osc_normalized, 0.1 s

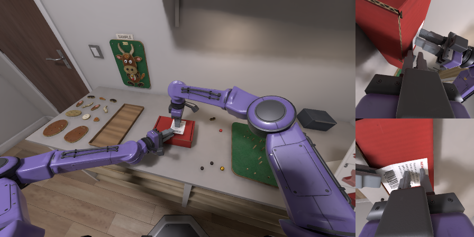R 582 -2 78, 0 0 -100, 98 -21 0, 26. L 506 36 87, 67 -70 -25, 29 -7 96, 13. Base. Head 0 45. Camera 131 0 564, 71 0 -71, 0 -100 0

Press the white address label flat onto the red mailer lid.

[0.000, 0.000, 0.000, 0.000, 0.000, 0.000, 0.45, -0.039, 0.040, 0.023, 0.000, 0.000, 0.000, 0.72, 0.000, 0.000, 0.000, 0.000, 0.000]
